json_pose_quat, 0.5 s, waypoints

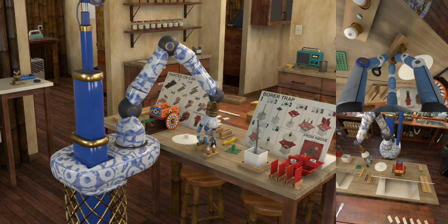R 386 -180 42, -1 24 -97, -1 97 24, 18, tips 0 -18 146, 14 8 147, -15 9 147. Base. Camera -1076 -1417 751, 67 69 -28, 72 -70 1
{"arm": {"position": [0.386, -0.180, 0.042], "rotation": [0.004, 0.004, -0.992, -0.123], "gripper": 0.018, "thumb": [0.000, -0.018, 0.146], "index": [0.014, 0.008, 0.147], "middle": [-0.015, 0.009, 0.147]}, "base": [0.000, 0.000, 0.000]}

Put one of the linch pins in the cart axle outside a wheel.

{"arm": {"position": [0.386, -0.181, 0.041], "rotation": [0.000, 0.004, -0.993, -0.120], "gripper": 0.009, "thumb": [0.000, -0.009, 0.147], "index": [0.011, 0.007, 0.147], "middle": [-0.013, 0.007, 0.146]}}
